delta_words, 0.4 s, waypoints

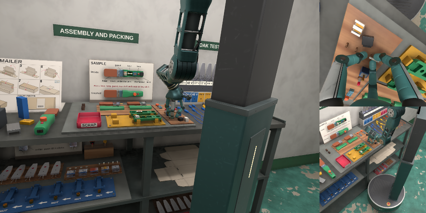R 96 322 996, 0 100 0, -95 0 -32, 15, tips 0 -24 152, 10 6 153, -10 6 153. Base. Camera 357, 2 27 96, 100 -8 0

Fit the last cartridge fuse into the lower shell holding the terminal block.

R right 0 close 15t500500500i496498498m506497498 B500500500
